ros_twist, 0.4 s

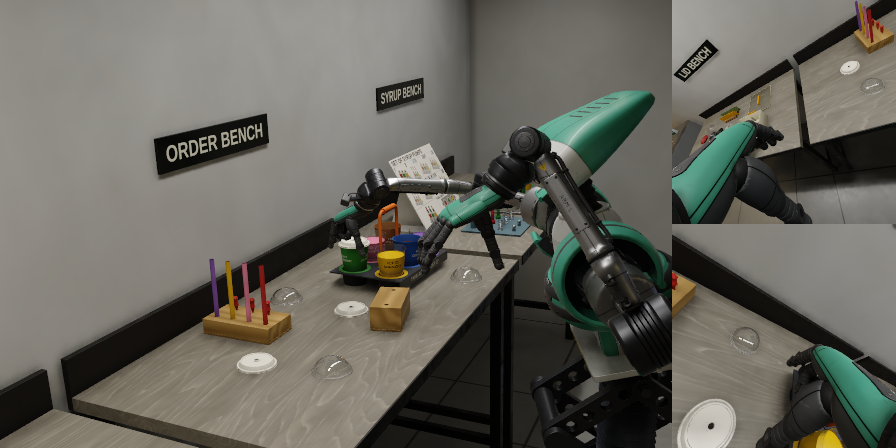R 632 -381 161, 2 -2 -100, 80 -60 3, 72, tips 15 -12 123, 16 105 124, 6 44 75, -10 41 66, -21 39 60. L 341 385 367, 0 0 -100, -100 0 0, 96, tips 15 12 123, 21 -106 124, 4 -106 125, -13 -107 122, -28 -104 102. Base. Camera 378 1559 751, 14 -96 -26, -99 -13 -5

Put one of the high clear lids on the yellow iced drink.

right_twist: {linear: {x: -0.005, y: 0.231, z: -0.028}, angular: {x: 0.01, y: 0.01, z: 0.21}}
right_gripper: {position: 0.071}
right_thumb: {thumb_x: 0.000, thumb_y: 0.000, thumb_z: 0.000}
right_index: {index_x: 0.000, index_y: 0.000, index_z: 0.000}
right_middle: {middle_x: 0.000, middle_y: 0.000, middle_z: 0.000}
right_ring: {ring_x: 0.000, ring_y: 0.000, ring_z: 0.000}
right_little: {little_x: 0.000, little_y: 0.000, little_z: 0.000}
left_twist: {linear: {x: 0.000, y: 0.000, z: 0.000}, angular: {x: 0.00, y: 0.00, z: 0.00}}
left_gripper: {position: 0.096}
left_thumb: {thumb_x: 0.000, thumb_y: 0.000, thumb_z: 0.000}
left_index: {index_x: 0.000, index_y: 0.000, index_z: 0.000}
left_middle: {middle_x: 0.000, middle_y: 0.000, middle_z: 0.000}
left_ring: {ring_x: 0.000, ring_y: 0.000, ring_z: 0.000}
left_little: {little_x: 0.000, little_y: 0.000, little_z: 0.000}
cmd_vel: {linear: {x: 0.000, y: 0.000}, angular: {z: 0.000}}
